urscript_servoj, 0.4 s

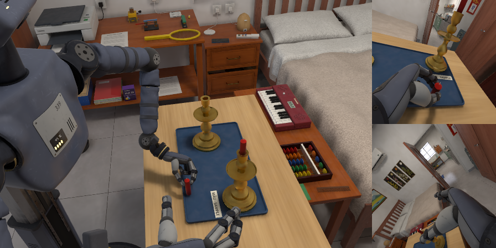R joints 28 36 11 115 -94 71 -118, 521 -209 556, 6 98 -19, 100 -6 -2, 96, tips 15 -12 123, 21 106 124, 4 106 125, -13 107 122, -28 104 102. L joints 43 60 -121 104 116 55 22, 376 228 71, 39 -72 -58, -88 -48 0, 14, tips 15 -30 124, 24 -59 125, 7 -60 125, -10 -40 61, -21 -40 55. Torso joints 862. Camera 592 -514 1005, -20 74 -64, 98 21 -6
servoj([0.4906, 0.6233, 0.1843, 2.0134, -1.6484, 1.2349, -2.0604]) # right
rq_move(0) # right
set_thumb([0.015, -0.012, 0.123]) # right
set_index([0.021, 0.106, 0.124]) # right
set_middle([0.004, 0.106, 0.125]) # right
set_ring([-0.013, 0.107, 0.122]) # right
set_little([-0.028, 0.104, 0.102]) # right
servoj([0.7482, 1.0552, -2.1119, 1.8202, 2.0181, 0.9620, 0.3867]) # left
rq_move(218) # left
set_thumb([0.015, -0.030, 0.124]) # left
set_index([0.024, -0.059, 0.125]) # left
set_middle([0.007, -0.060, 0.125]) # left
set_ring([-0.010, -0.040, 0.061]) # left
set_little([-0.021, -0.040, 0.055]) # left
set_torso([0.862])

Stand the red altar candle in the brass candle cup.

servoj([0.4902, 0.6234, 0.1847, 2.0154, -1.6488, 1.2349, -2.0591]) # right
servoj([0.8011, 1.2460, -2.0884, 2.0265, 2.0602, 0.9332, 0.3103]) # left
rq_move(255) # left
set_thumb([0.017, -0.047, 0.119]) # left
set_index([0.023, -0.051, 0.122]) # left
set_middle([0.006, -0.052, 0.122]) # left
set_ring([-0.010, -0.041, 0.057]) # left
set_little([-0.021, -0.040, 0.052]) # left
